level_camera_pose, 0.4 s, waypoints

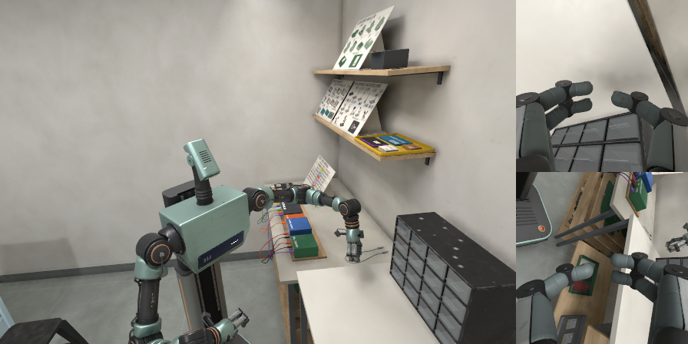R -123 794 657, 41 58 70, 59 -76 28, 20, tips 0 -19 130, 12 18 130, -12 18 130. L 374 810 966, 9 95 -28, 58 18 80, 21, tips 0 19 130, 12 -18 131, -12 -19 131. Base. Camera 1800, -3 35 93, 100 8 0
R469699414541558570559424528020t500500500i500500500m500500500 L593703492509595472558518580021t500500500i500500500m500500500 B500500500

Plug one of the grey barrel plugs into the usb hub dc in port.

Rm500501500 Lt500500501 B511513500
